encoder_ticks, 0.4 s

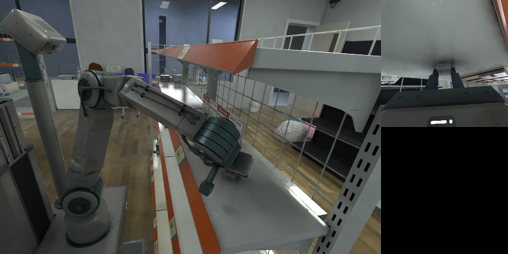R joints -3 12 -47 95 55 82 80, 523 -158 973, 49 51 -71, -71 70 0, 30. Torso joints 257. Base. Camera 290 -560 1280, 22 90 -38, 98 -21 5
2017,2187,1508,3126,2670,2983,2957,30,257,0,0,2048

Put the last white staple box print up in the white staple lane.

2032,2185,1532,3082,2650,3029,2803,20,257,0,0,2048
